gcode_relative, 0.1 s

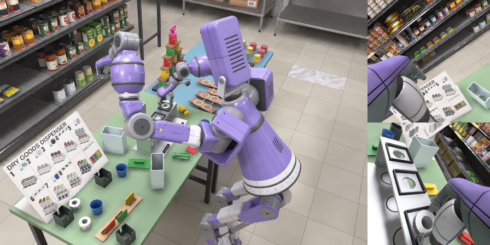R 529 -190 131, 0 1 -100, 64 77 0, 25, tips 15 19 124, 16 72 125, 6 45 63, -10 43 56. L 519 242 528, 0 0 -100, -100 0 0, 72, tips 15 12 123, 15 -105 124, 6 -44 78, -10 -40 70. Base. Camera -240 1123 1248, 34 -69 -63, -89 -46 3

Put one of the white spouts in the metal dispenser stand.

T1 G91 G1 X0.0 Y0.0 Z0.0 A0.0 B0.0 C0.0 S9.6
T1 M100 (thumb) -0.6 -4.7 0.9
T1 M100 (index) -1.0 5.1 1.5
T2 G91 G1 X0.5 Y1.5 Z-2.0 A0.0 B0.0 C0.0 S66.7
T2 M100 (thumb) 0.1 -3.7 1.4
T2 M100 (index) 0.1 6.6 0.8
